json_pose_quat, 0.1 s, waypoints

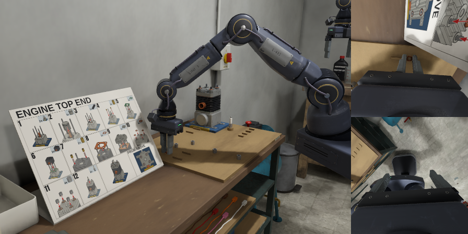R 341 -124 1210, 0 0 -100, 0 -100 0, 110. L 236 697 892, 0 0 -100, 81 59 0, 16. Base. Camera -724 959 1298, 92 -28 -27, -29 -96 0
{"right": {"position": [0.341, -0.124, 1.210], "rotation": [0.001, 1.000, 0.000, -0.001], "gripper": 0.110}, "left": {"position": [0.236, 0.697, 0.892], "rotation": [0.001, 0.453, 0.892, -0.001], "gripper": 0.016}, "base": [0.000, 0.000, 0.000]}

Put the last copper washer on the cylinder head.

{"right": {"position": [0.340, -0.125, 1.210], "rotation": [0.000, 1.000, 0.000, -0.001]}, "left": {"position": [0.294, 0.648, 0.945], "rotation": [-0.002, 0.454, 0.891, 0.001], "gripper": 0.013}, "base": [0.000, 0.000, -0.001]}
